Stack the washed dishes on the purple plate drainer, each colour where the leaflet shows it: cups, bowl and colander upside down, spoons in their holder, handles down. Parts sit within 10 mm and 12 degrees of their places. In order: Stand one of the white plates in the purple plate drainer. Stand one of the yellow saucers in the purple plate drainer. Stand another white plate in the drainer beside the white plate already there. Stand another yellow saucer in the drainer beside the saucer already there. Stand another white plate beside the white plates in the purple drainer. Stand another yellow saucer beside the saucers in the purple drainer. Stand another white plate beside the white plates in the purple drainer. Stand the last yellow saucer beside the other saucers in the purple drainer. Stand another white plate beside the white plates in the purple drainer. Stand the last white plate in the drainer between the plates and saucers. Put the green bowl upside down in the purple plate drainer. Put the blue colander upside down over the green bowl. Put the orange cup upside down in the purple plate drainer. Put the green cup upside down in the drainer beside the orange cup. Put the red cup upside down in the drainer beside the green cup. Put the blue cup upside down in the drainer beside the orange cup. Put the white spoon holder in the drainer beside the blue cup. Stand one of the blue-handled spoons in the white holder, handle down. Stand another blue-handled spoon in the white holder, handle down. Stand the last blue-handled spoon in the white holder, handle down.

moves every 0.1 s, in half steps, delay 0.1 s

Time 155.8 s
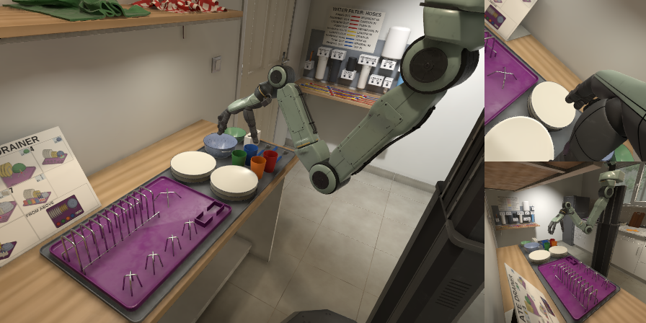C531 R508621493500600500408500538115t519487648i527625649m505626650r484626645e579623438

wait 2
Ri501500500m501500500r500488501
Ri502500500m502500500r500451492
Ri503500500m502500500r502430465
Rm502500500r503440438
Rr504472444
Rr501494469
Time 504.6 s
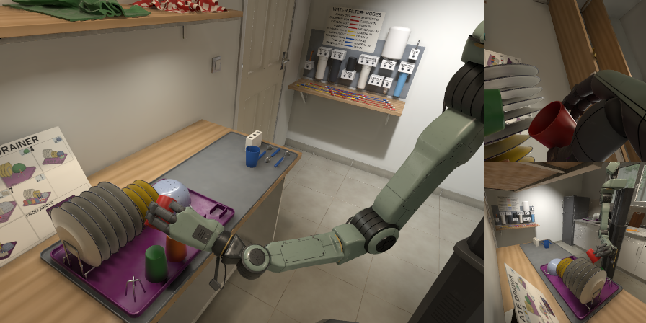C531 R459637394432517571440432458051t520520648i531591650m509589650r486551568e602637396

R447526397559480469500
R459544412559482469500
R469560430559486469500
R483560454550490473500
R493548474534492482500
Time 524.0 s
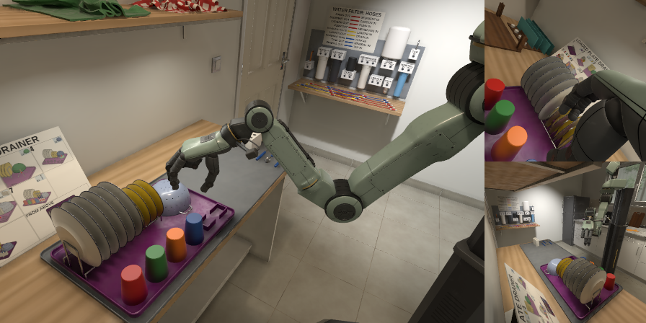C531 R477622415479598498403479492058t519518648i531594650m509595650r486549580e583628414

R502500502 B495500475
B495500470
B494500465
B493500461
B492500457
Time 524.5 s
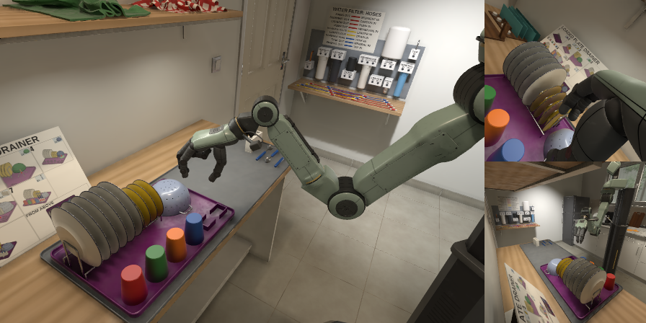C531 R482622430479598500402479502058t519518648i531594650m509595650r486549580e587628418

B491500453
B490500449
B490501445
R502500502 B489501442
R502500502 B489501440
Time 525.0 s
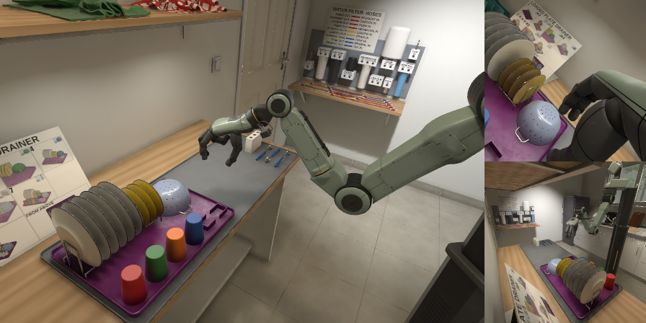C531 R494622455480598504404479520058t519518648i531594650m509595650r486549580e596628424

B488501438
B488501436
B488501435
B487501433
B487501432
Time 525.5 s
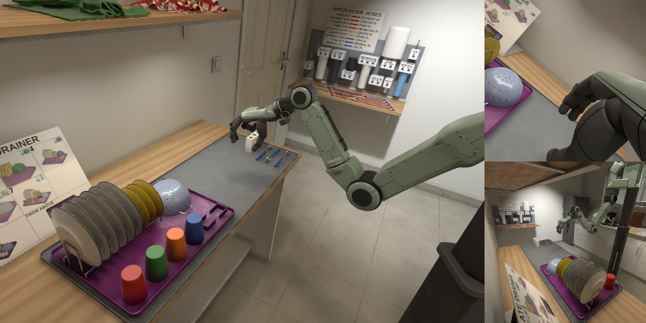C531 R517622484481598509412479543058t519518648i531594650m509595650r486549580e608628429

B487501432
B487501432
B487501432
B488501433
B488501434
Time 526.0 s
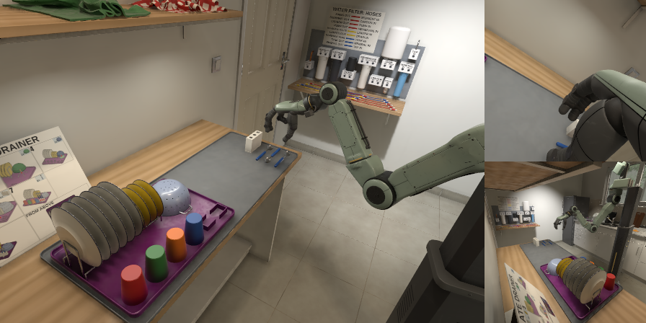C531 R550622508484598513427479565058t519518648i531594650m509595650r486549580e622628431

B488501436
B488501438
B489501439
B489501442
B490501445
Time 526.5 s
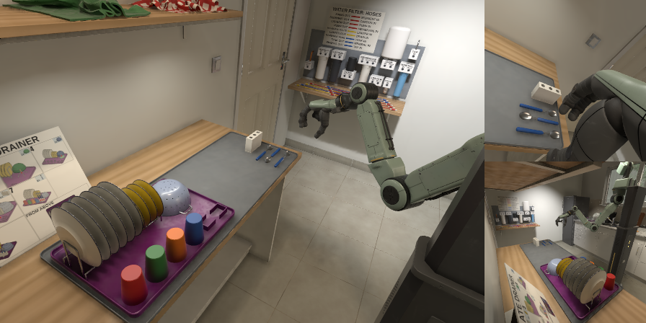C531 R585622522488598517445479581058t519518648i531594650m509595650r486549580e636628429

B490501449
B491501453
B492501456
B493501460
R500500500 B493501465
